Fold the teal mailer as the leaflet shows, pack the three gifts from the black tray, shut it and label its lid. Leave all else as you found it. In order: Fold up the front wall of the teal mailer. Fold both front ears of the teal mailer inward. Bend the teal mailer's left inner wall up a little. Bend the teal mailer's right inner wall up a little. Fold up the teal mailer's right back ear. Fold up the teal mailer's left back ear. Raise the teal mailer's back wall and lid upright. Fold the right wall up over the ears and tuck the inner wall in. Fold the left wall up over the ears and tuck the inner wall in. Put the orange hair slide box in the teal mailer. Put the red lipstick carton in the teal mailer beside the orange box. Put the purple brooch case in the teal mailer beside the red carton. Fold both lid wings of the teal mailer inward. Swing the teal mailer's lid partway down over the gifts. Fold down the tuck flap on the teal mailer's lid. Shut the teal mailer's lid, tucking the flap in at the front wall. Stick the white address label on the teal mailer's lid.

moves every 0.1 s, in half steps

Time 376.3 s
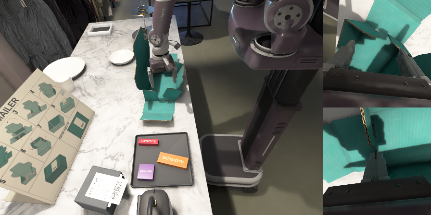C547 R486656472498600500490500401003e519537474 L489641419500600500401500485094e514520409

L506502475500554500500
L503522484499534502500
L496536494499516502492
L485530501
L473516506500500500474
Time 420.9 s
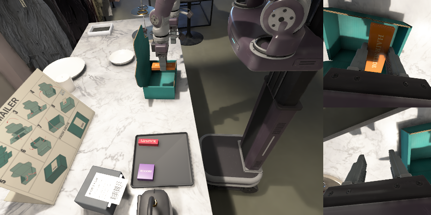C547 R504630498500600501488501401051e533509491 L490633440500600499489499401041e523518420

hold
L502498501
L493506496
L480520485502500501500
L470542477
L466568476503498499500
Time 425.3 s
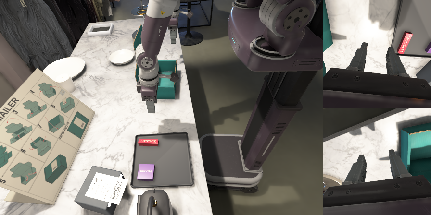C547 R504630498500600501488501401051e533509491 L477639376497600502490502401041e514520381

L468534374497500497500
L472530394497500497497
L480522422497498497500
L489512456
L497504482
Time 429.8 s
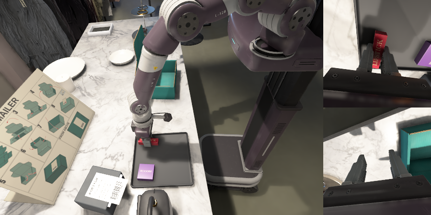C547 R504630498500600501488501401051e533509491 L471662356500600500490500401021e506546365

L504428506
L507416517
L513420542499500502500
L523430571501500503500
L529442596501500503500
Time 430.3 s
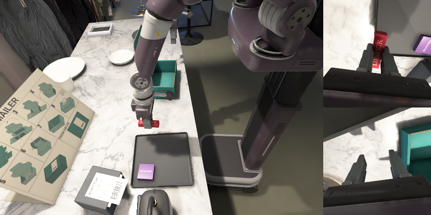C547 R504630498500600501488501401051e533509491 L474643366498600500490500400021e510528371

L533450612501500504500
L534458621
L533466623502500501500
L531474624
L526482626
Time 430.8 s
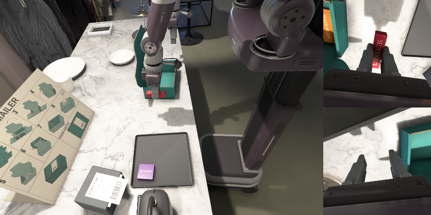C547 R504630498500600501488501401051e532509491 L482634398496600500490499400021e517516391

L524490630
L523494628501500496500
L523496630
L521498629503500497500
L519496626503500497500
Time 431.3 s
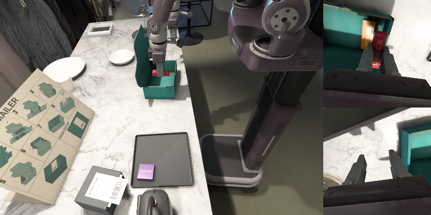C547 R504630498500600501488501401051e532509491 L487633431498600500490499400021e521517412

L521496614
L517498590503500497500
L512498561
L505498529
L503500509
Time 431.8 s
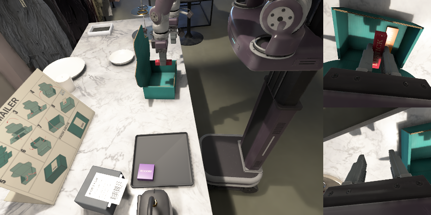C547 R504630498500600501488501401051e533509491 L489633448500600500491500400021e524520423

hold
hold
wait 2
L501498496
hold
hold
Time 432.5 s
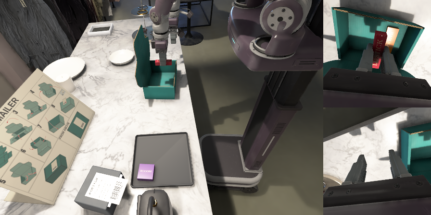C547 R504630498500600501488501401051e533509491 L489633448500600501490501400021e524520423

L503498497
hold
hold
L488514498498500499500
L475536498
L472564497
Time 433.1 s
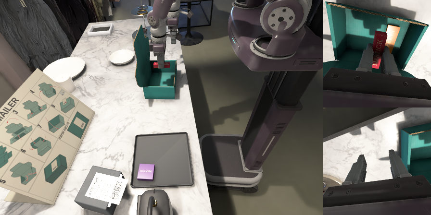C547 R504630498500600501488501401051e533509491 L486638448500600500490500400021e522524424

L475584498
L485588499
L496580499
L503560499
L503542497
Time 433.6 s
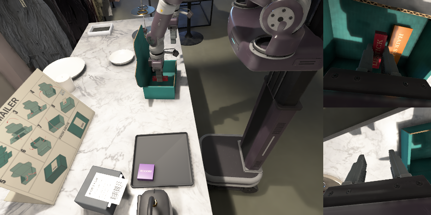C547 R504630498500600501488501401051e533509491 L483658448501600500490500400021e516542426

L503532499
L503530497
L501528498
L501524498
L503514499
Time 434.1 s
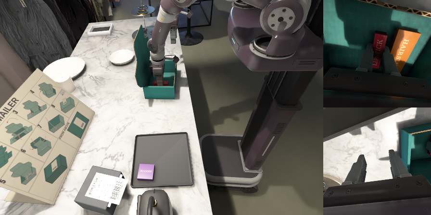C547 R504630498500600501488501401051e533509491 L483665448500600500491500400022e515549427

hold
hold
L503502499500500500505
hold
hold
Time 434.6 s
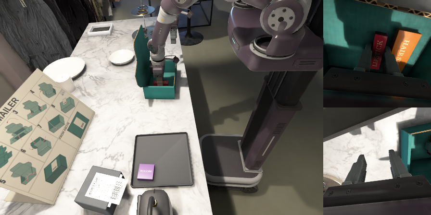C547 R504630498500600501488501401051e532509491 L483666448500600500490500400027e515550427

hold
hold
hold
L503488497
L501472496
L501450498
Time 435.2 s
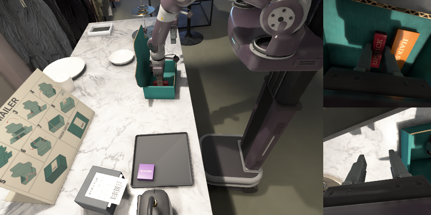C547 R504630498500600501488501401051e533509491 L483663447500600500490500400027e515547427

L503426499
L503412499
L503408499
L501418498
L501438498
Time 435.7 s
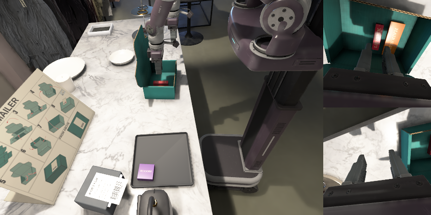C547 R504630498500600501488501401051e533509491 L483645448500600500490500400027e519530424

L501462485
L501482465
L499492432499500502500
L497492400
L499490375499500502500
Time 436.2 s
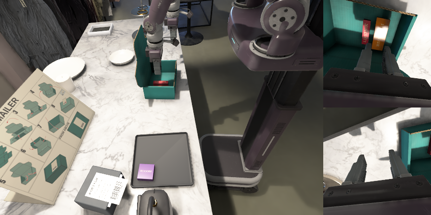C547 R504630498500600501488501401051e532509491 L482637435499600500490500400027e518523416

L497488362499500504500
L496490358499500504500
L496490360499500504500
L494492359499500504503
L492498358
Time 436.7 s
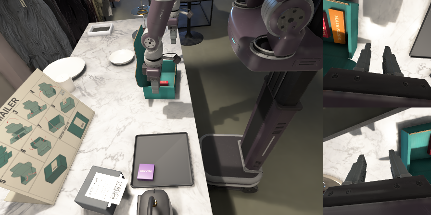C547 R504630498500600501488501401051e533509491 L481635399496600501490500400030e517517394

L489504360498500499509
L485510360
L481514359496498499509
L481518359496498499500
L480520363497498497510
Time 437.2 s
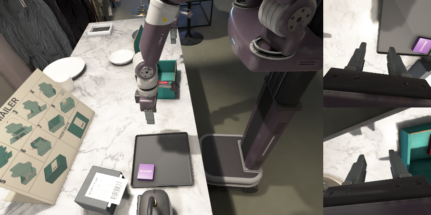C547 R504630498500600501488501401051e533509491 L477638363497600501491500400048e514521371

L481520361
L479520365497500497508
L481518372
L485516392498500499504
L490510423498498499500
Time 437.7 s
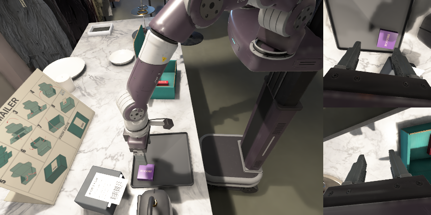C547 R504630498500600501488501401051e533509491 L471644330500600501491501400070e513534351

L494506454
L497500482
hold
hold
hold
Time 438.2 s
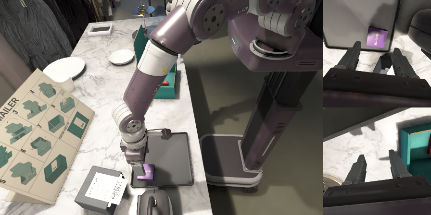C547 R504630498500600501488501401051e533509491 L470644324500600500492500400070e513538349

hold
hold
L501498503
hold
hold
hold
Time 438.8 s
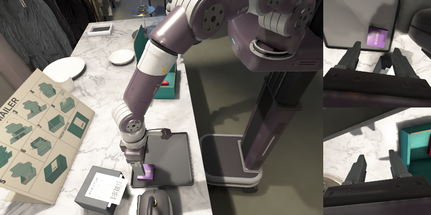C547 R504630498500600501488501401051e533509491 L470645324500600500492500400070e513538349

L501518503
L501538503500502500500
L501554503
L501556503
L503552503
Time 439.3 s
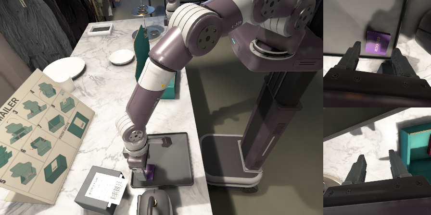C547 R504630498500600501488501401051e533509491 L470655325501600500491500400070e511547348

L502544501
L502536501
L504530501
L503518503
hold
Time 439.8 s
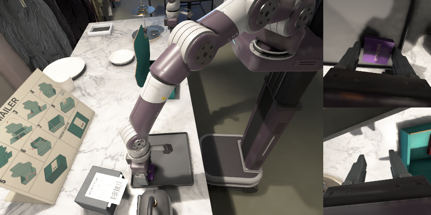C547 R504630498500600501488501401051e533509491 L470665325500600500491500400070e511555348

hold
L502496501500500500497
hold
hold
L504498501500500500497
hold
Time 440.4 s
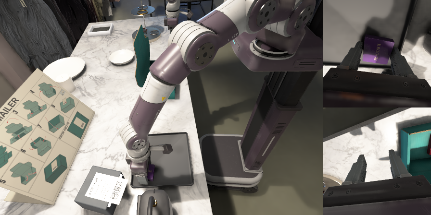C547 R504630498500600501488501401051e533509491 L470665325500600500491500400064e511555347

L501498503500500500497
hold
L502498501499500502497
hold
L504496501500500500497
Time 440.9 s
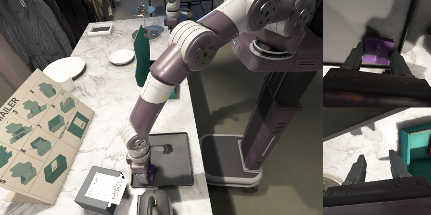C547 R504630498500600501488501401051e533509491 L470665325500600500491500400058e511555347

hold
L501496503500500500497
hold
hold
L502498501500500500497
hold
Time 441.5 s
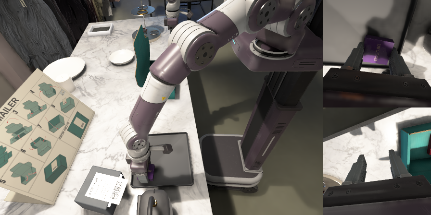C547 R504630498500600501488501401051e533509491 L470665325500600500491500400055e511555348

hold
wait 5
L502476501
L503452503
L504430508
L504420518
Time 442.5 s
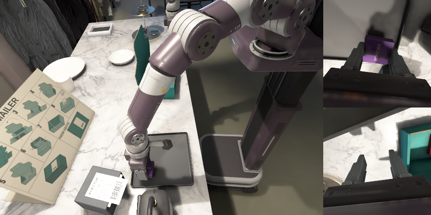C547 R504630498500600501488501401051e533509491 L470657325500600500491500400055e511548348

L508426545499500502500
L513442576
L517458601
L521468616501502503500
L522472623
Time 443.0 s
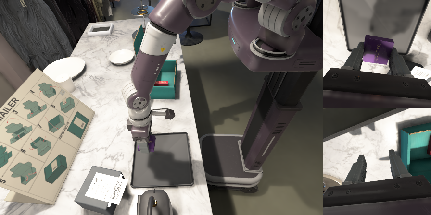C547 R504630498500600501488501401051e532509491 L473643345498600499491499400055e513529360

L524474626501500503500
L524474626
L522474625501500503500
L520476625
L521480627502502501500
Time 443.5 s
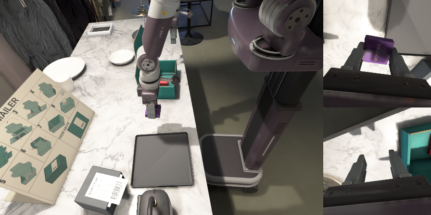C547 R504630498500600501488501401051e532509491 L479637377496600499491498400055e515518380

L521484627
L521486627
L521490627503500499500
L521494629503500497500
L519496628
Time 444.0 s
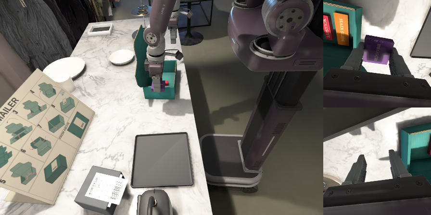C547 R504630498500600501488501401051e532509491 L483634406496600499490498400055e519516401

L519496628503500497500
L519498626
L519498626501500496500
L519496622
L519496614503502497500
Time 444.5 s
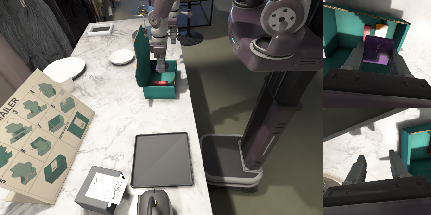C547 R504630498500600501488501401051e533509491 L488633442499600498491498400055e523519420

L515496589
L510498560503500499500
L505498529
hold
hold
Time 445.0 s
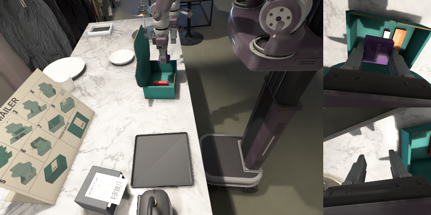C547 R504630498500600501488501401051e533509491 L490633456500600499490499400055e525522428

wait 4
L503498497
hold
hold
L501498496
hold
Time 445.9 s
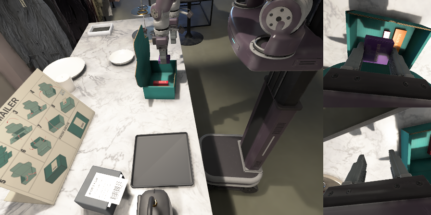C547 R504630498500600501488501401051e533509491 L490633455500600500490500400055e525522427

L495506503
L485520514
L478544522
L475572523
L479586518
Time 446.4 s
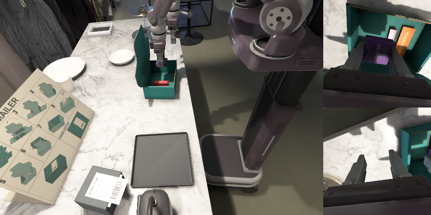C547 R504630498500600501488501401051e533509491 L486642460500600499490499400055e521533431

L491586508
L500572500
L503552497
L503536497
L503530499
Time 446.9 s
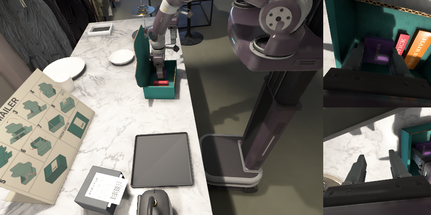C547 R504630498500600501488501401051e533509491 L484658461500600499490499400055e519548433

L503530499
L501526498
L501520496
hold
hold
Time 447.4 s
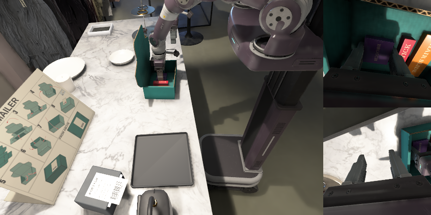C547 R504630498500600501488501401051e533509491 L484665461500600500490500400055e518553433

hold
hold
L503500497502500501505
hold
L503500499
hold
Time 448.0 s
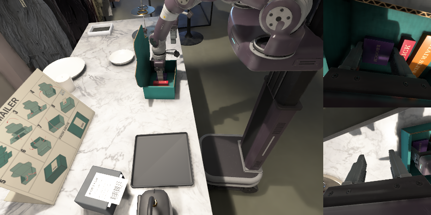C547 R504630498500600501488501401051e533509491 L484665461500600500490500400060e518553433

hold
hold
L501486498
L501466498
L501438498
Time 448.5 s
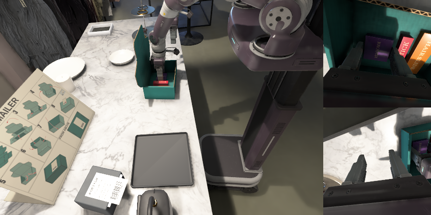C547 R504630498500600501488501401051e533509491 L484661461500600500490500400060e518551433

L503414497
L503398491
L504396480
L507412452499500497497
L512440413
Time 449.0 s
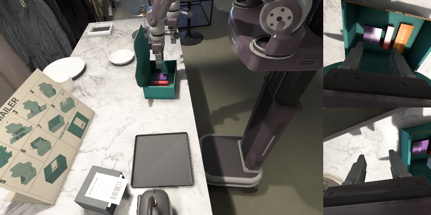C547 R504630498500600501488501401051e532509491 L485637454500600501490501401057e521529428

L515464385
L516476375
L517478373498498499497
L519478373
L519478373498500499497
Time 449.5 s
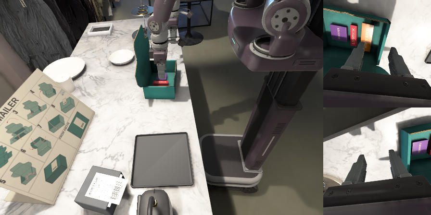C547 R504630498500600501488501401051e532509491 L488632426500600501491501400054e522515410

L519480378
L516482396
L512486424
L507492454
L504496480
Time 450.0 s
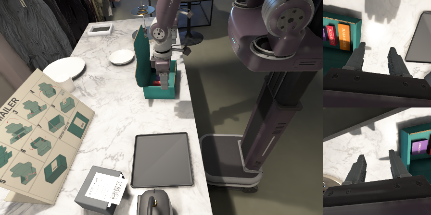C547 R504630498500600501488501401051e532509491 L491628403500600501491501400051e524509396

hold
hold
hold
R496492499499488502500 L496494499499512502500
R487486496497476503500 L489488501501524503500
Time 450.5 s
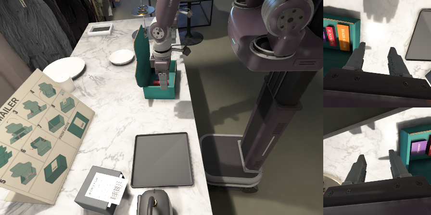C547 R503629498499600500493500400051e533509491 L491627403500600500485500401051e524509396

R474476496496456505500 L479480501505542504500
R464468494494440506500 L470472503508560507500
R456462494493426508500 L463466505508574509500
R452458493492420510500 L461462504508580509500
R452456493492416510500 L458462505510584508500
